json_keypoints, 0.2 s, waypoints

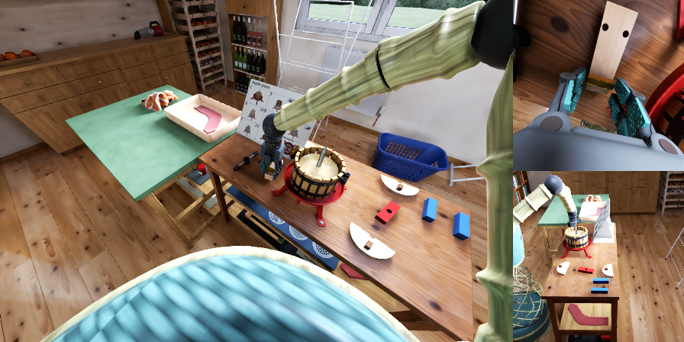R 599 224 812, -1 1 -100, -3 -100 -1, 50. Camera 120 37 1375, 59 32 -74, 47 -88 0
{"arm": {"points": [599.5, 222.8, 931.8, 599.7, 258.8, 812.0, 597.7, 188.4, 811.6]}}

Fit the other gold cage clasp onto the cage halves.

{"arm": {"points": [599.4, 223.0, 932.1, 599.4, 250.3, 812.3, 597.8, 197.2, 812.0]}}
